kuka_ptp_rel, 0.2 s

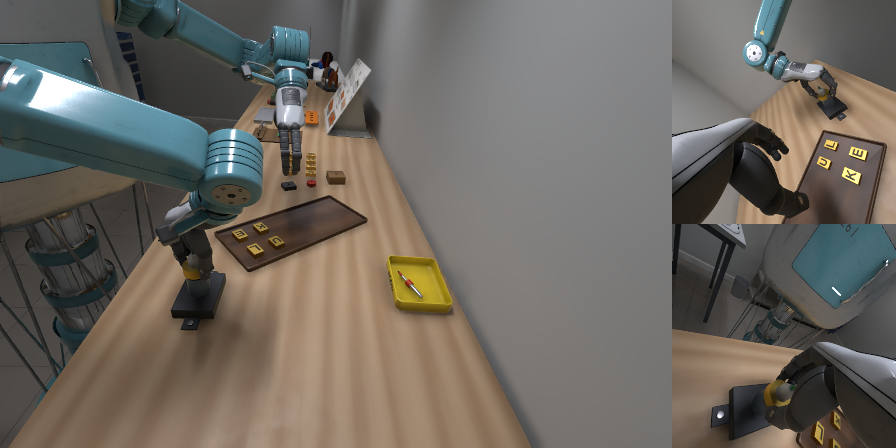R joints 85 -4 -114 46 -47 87 56, 427 -7 73, 0 0 -100, -97 25 0, 31, tips 14 23 124, 21 70 126, 4 70 125. L joints 35 60 -31 119 74 -69 -7, 429 244 170, 0 0 -100, -65 76 0, 59, tips 15 -10 124, 21 -84 126, 4 -84 125. Torso joints 387. Base. Camera 776 -279 423, -33 78 -53, 89 45 9

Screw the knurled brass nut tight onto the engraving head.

R: PTP_REL {A1 1.49, A2 9.09, A3 0.48, A4 13.50, A5 1.76, A6 -15.66, A7 18.95}
R: GRIP(15.2)
R: SET_thumb({thumb_x 0.8, thumb_y 5.8, thumb_z -3.3})
R: SET_index({index_x 0.1, index_y -4.5, index_z -2.5})
R: SET_middle({middle_x 0.1, middle_y -2.1, middle_z -1.1})
L: GRIP(59.6)
